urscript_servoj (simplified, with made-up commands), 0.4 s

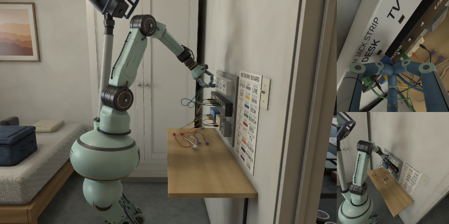R joints -29 12 101 -53 42 -105, 553 167 1147, 62 -21 -75, -75 13 -65, 0, tips 0 -8 131, 8 3 134, -7 3 134. Torso joints 285. Base. Camera -144 -1226 1344, 29 93 -23, 96 -30 1
servoj([-0.5122, 0.2085, 1.7711, -0.9190, 0.7324, -1.8341])
rq_move(255)
set_thumb([0.000, -0.008, 0.131])
set_index([0.008, 0.003, 0.134])
set_middle([-0.007, 0.003, 0.134])
set_torso([0.285])
set_base([0.000, 0.000, 0.0000])

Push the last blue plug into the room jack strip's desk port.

servoj([-0.5015, 0.2167, 1.7579, -0.9136, 0.7271, -1.8470])
rq_move(249)
set_thumb([0.000, 0.003, 0.124])
set_index([-0.011, -0.007, 0.116])
set_middle([0.013, -0.007, 0.116])
set_base([0.000, 0.000, 0.0003])
